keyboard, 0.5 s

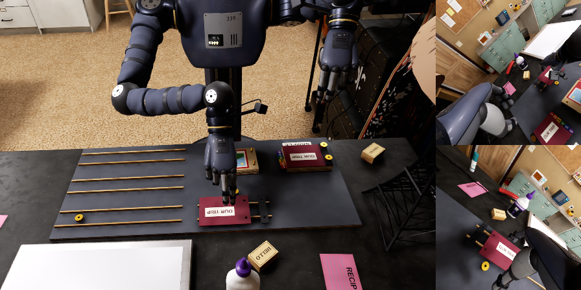R 3 651 564, -1 100 -2, 4 -2 -100, 96, tips 15 -9 124, 23 102 125, 6 102 126, -10 40 65, -22 40 57. L 231 442 657, 0 100 0, 23 0 97, 26, tips 15 -26 124, 24 -67 125, 7 -67 125, -10 -41 66, -21 -39 60. Base. Camera 1491, -2 68 74, 100 4 0

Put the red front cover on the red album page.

R> a6 f31 s33 x1 ring 0 0 1 little 1 -1 2
